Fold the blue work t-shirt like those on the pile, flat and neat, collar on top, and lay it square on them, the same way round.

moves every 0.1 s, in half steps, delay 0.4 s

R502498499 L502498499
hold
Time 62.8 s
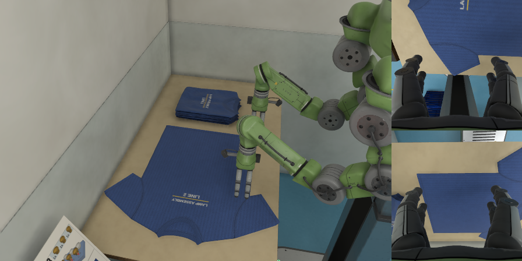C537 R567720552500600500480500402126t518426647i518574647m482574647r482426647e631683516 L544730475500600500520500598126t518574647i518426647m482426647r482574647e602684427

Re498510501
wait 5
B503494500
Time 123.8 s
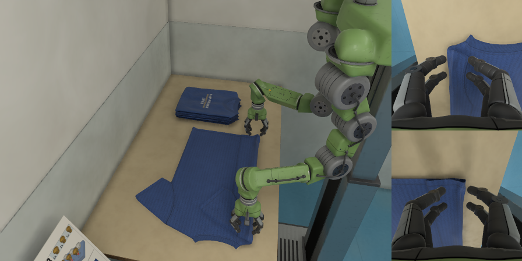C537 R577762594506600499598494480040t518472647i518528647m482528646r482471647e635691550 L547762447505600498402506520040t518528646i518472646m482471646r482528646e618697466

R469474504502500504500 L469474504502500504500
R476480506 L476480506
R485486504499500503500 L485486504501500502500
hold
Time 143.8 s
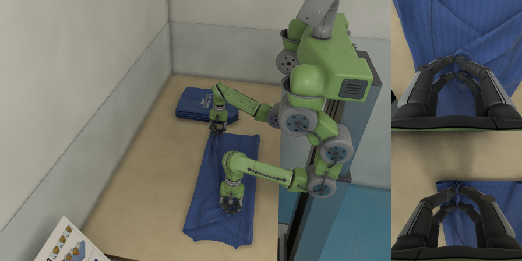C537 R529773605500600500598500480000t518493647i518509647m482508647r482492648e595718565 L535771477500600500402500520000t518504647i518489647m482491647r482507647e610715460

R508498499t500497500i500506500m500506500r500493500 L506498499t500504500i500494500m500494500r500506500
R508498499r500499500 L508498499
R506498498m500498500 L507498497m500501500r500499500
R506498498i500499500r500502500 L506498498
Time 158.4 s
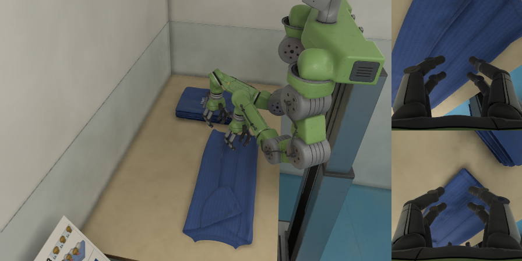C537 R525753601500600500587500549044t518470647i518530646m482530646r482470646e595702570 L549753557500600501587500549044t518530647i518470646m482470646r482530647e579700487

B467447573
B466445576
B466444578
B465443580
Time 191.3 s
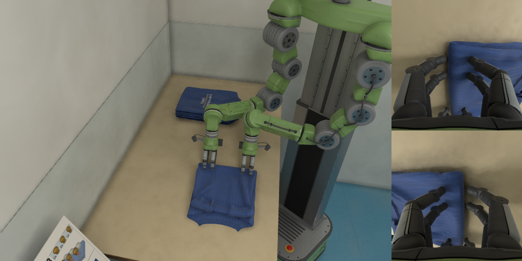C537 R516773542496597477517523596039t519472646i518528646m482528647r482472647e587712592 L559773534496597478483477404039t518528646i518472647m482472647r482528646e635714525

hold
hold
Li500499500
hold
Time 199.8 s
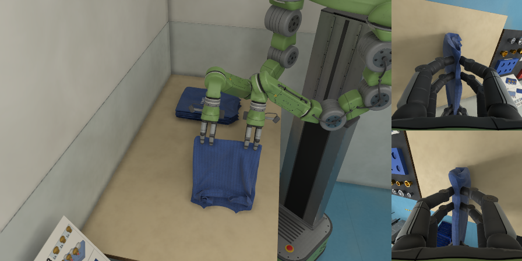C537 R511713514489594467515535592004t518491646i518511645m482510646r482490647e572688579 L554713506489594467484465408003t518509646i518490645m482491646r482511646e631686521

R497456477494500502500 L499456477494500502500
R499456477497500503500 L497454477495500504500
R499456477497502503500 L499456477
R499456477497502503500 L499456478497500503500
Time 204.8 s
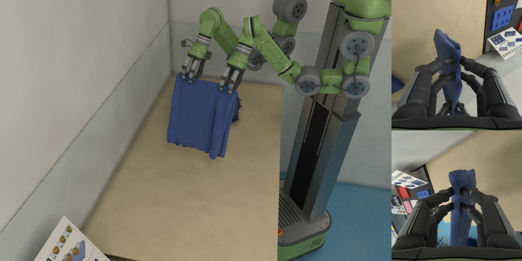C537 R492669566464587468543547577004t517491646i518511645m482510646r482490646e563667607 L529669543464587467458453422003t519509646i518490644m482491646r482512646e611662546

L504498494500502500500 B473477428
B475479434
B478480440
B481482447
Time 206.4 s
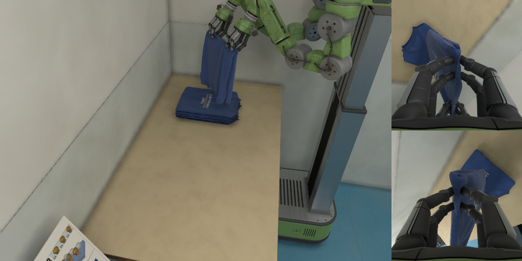C537 R523669676452587491576547545003t517491646i518511645m482510646r482490646e609667678 L543669637452587490424453455003t519509646i518490644m482491646r482512646e616662601

hold
hold
hold
hold
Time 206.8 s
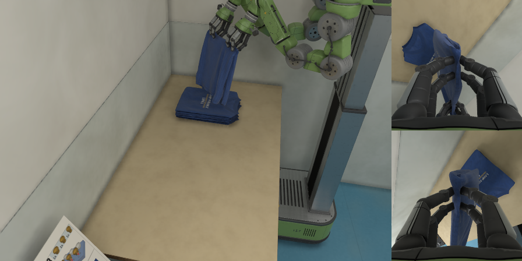C537 R523668676452587491576547545003t517491646i518511645m482510646r482490646e609667678 L544668638452587490424453456003t519509646i518490644m482491646r482512646e616662601

hold
hold
hold
hold
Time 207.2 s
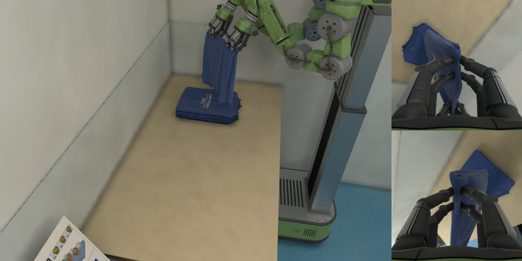C537 R523668676452587491576547545003t517491646i518511645m482510646r482490646e609667678 L543668637452587490424453455003t519509646i518490644m482491646r482512646e616662601

hold
hold
hold
hold
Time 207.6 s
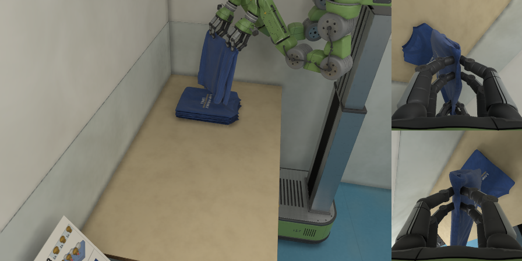C537 R523668676452587491576547545003t517491646i518511645m482510646r482490646e609667678 L544668638452587490424453455003t519509646i518490644m482491646r482512646e616662601

hold
hold
hold
hold
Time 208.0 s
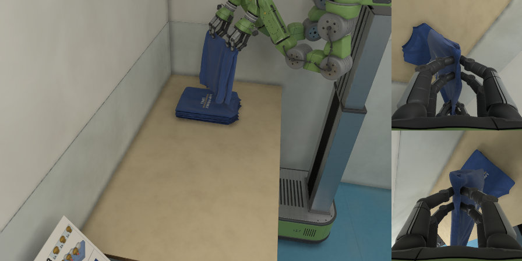C537 R523668676452587491576547545003t517491646i518511645m482510646r482490646e609667678 L544668637452587490424453455003t519509646i518490644m482491646r482512646e616662601

hold
hold
hold
hold
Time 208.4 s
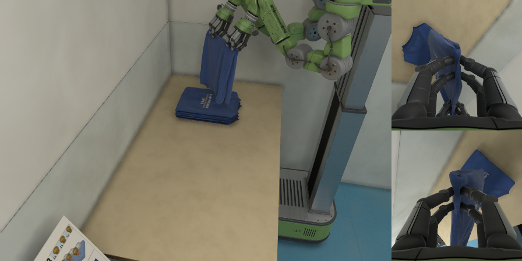C537 R523668676452587491576547545003t517491646i518511645m482510646r482490646e609667678 L544668637452587490424453455003t519509646i518490644m482491646r482512646e616662601

hold
hold
hold
hold
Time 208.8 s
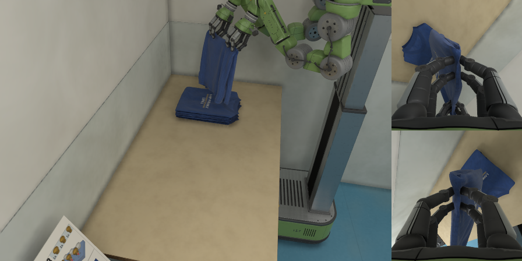C537 R523668676452587491576547545003t517491646i518511645m482510646r482490646e609667678 L544668637452587490424453455003t519509646i518490644m482491646r482512646e616662601

hold
hold
hold
hold
hold
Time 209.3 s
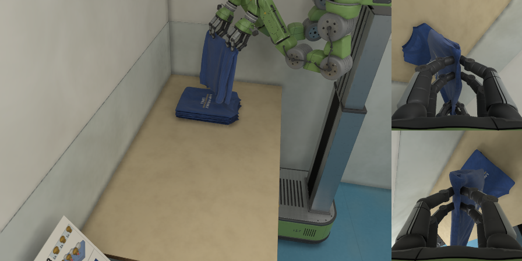C537 R523668676452587491576547545003t517491646i518511645m482510646r482490646e609667678 L544668637452587490424453455003t519509646i518490644m482491646r482512646e616662601

hold
R506498499500502500500 L504498498500502500500
R512496502500506500500 L506498498500506500500
R518498501503508501500 L507498497503508501500
R522498501503510501500 L509496496503510501500
R525500502503512501500 L511498495503512501500
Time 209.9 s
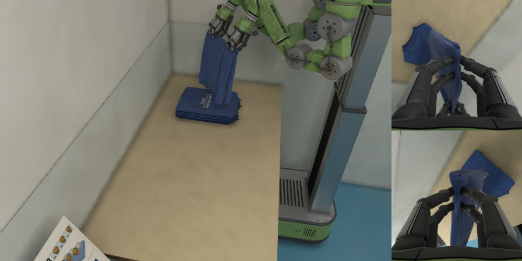C537 R523668676452587491576547544003t517491646i518511645m482510646r482490646e609667678 L544668637452587490424453456003t519509646i518490644m482491646r482512646e616662601

R528500503504514500500 L514500496503514501500
R529500503504514498500 L513500494503516501500
R529500503502516499500 L511500495504516500500
R532502504503516501500 L511500495504514500500
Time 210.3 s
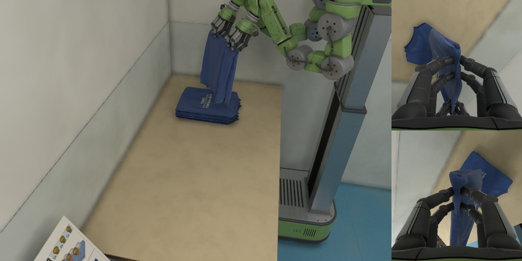C537 R527668677451587496579547539003t517491646i518511645m482510646r482490646e613668677 L545668637451587495421454461003t519509646i518490644m482491646r482512646e617664599

R532502504504514500500e532500493 L514500496503514501500
R532502504504514498500 L514500496503516501500
R534500503502516499500 L513502494503516501500
R533502501503516501500 L513502494504514500500
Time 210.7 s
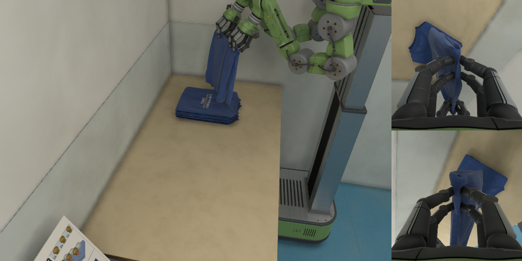C537 R533669678451587502583546532003t517491646i518511645m482510646r482490646e616669676 L547669637451587502417454468003t519509646i518490644m482491646r482512646e619666597

R533502501504516500500 L514502496502514499500
R533502501502514499500e533496497 L514500496500514500500
R534502503498514501500e535498500 L514500496499514503500
R538502503494512502500 L516502497495514504500
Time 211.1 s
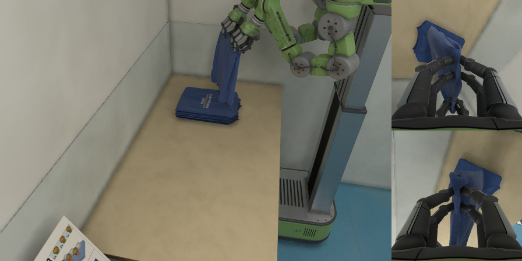C537 R540669679451587509586546524003t517491646i518511645m482510646r482491646e623670674 L549669636451587510414454476003t519509646i518490644m482491646r482512646e620669594

R540502502493512505500 L517502499493512505500
R541502504492512506500e541506504 L518500501492512506500
R543504503491512504500 L518502501491512504500
R543504503491512504500 L518502501491510504500
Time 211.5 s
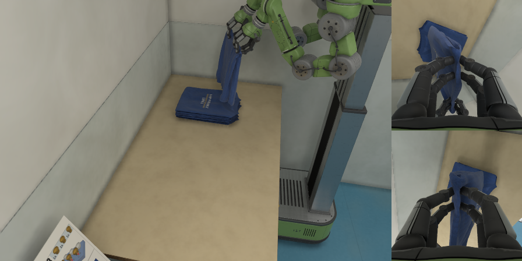C537 R547670679452586514587546515003t517491646i518511645m482510646r482491646e630670674 L552670636452586514413454485003t519509646i518490644m482491646r482512646e622671592

R542504502493512503500 L519504503492512506500
R541504500493512503500 L519504503492512506500
R541504500491512504500 L518504501492512506500
R539506501491512504500e545508503 L520506500491512504500
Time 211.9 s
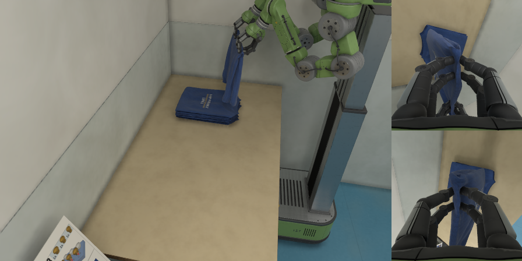C537 R556671680449585513586551504003t517491646i518511645m482510646r482491646e639673674 L555671636450585513414450495003t519509646i518490644m482491646r482512646e625671590

R537508500491512504500e545506503 L520506500491512504500
R533508497493510505500 L519506498493510505500
R529510496493508505500 L521510498493510505500
R524516496496506500500 L520518496
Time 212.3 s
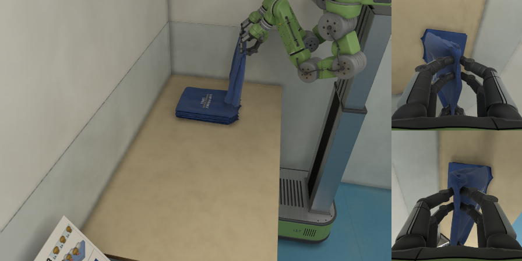C537 R564672680447584512584554494003t517491646i518511645m482510646r482491646e647676675 L558672637447584512416446506003t519509646i518490644m482491645r482512646e628673589

R522524495 L518524497497502499500
R517528495 L516528497
R514528496499500498500 L515528496499500498500
R510522498 L512522497
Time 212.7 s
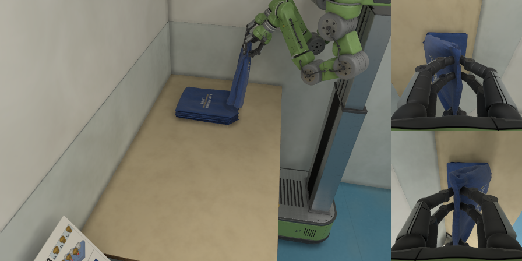C537 R571674680445583511581556485003t517491646i518510645m482510646r482491646e656679675 L562674636445583512418444515003t519509646i518490644m482491645r482512646e632674586

R508514499 L510516498
R506506498
hold
hold
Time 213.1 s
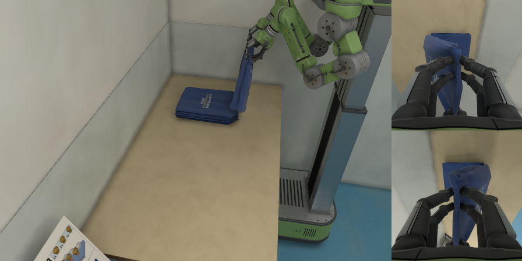C537 R574680679446584511582555485003t517491646i518510645m482510646r482491646e661682676 L566680636446584511418445516003t519509646i518490644m482491645r482512646e634678583

hold
hold
hold
R501500502
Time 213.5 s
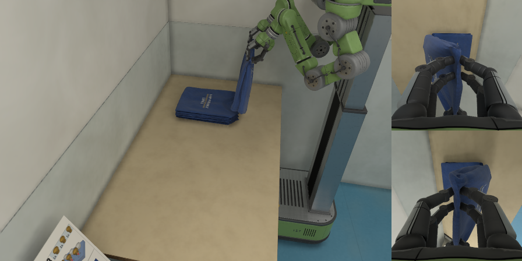C537 R575682679447584511582555485003t517491646i518510645m482510646r482491646e663683676 L566682636446584511418445515003t519509646i518490644m482491645r482512646e635679582

hold
R502500499
hold
hold
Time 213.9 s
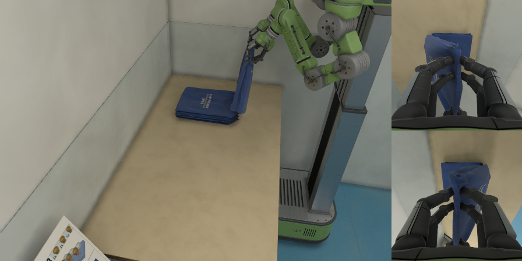C537 R575682679447584511582554485003t517491646i518510645m482510646r482491646e662683676 L566682636446584511418445515003t519509646i518490644m482491645r482512646e635679582

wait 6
R498502501 L497502499499500498500
R492506501499500498500 L494506501
R487510501 L488510503501502497500
R484514503498502496500 L484514503501502497500
R480518504498502496500 L479520502498500496500
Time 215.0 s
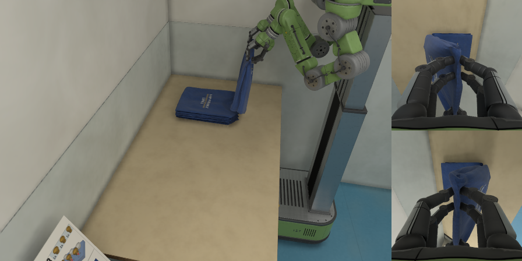C537 R574682679447584511582554485003t517491646i518510645m482510646r482491646e662683676 L566682636447584511417446515003t519509646i518490644m482491645r482512646e635679582

R476520506498500496500 L476520504498500496500
R476520506498500496500 L476522504498500496500
R476520504500500496500 L476522504500502496500
R476522504500500496500 L477522503499502494500
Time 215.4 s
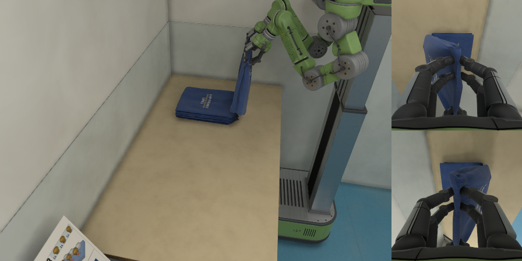C537 R570685680449585511584552484003t517491646i518510645m482510646r482491646e659684675 L562685636449585511416448516003t519509646i518490644m482491645r482512646e633680584

R477522503498500494500 L477520503498500494500
R477520503498502494500 L476520504498500494500
R478520505499502494500 L476520506500502496500
R476520506499500494500 L477522503500500496500
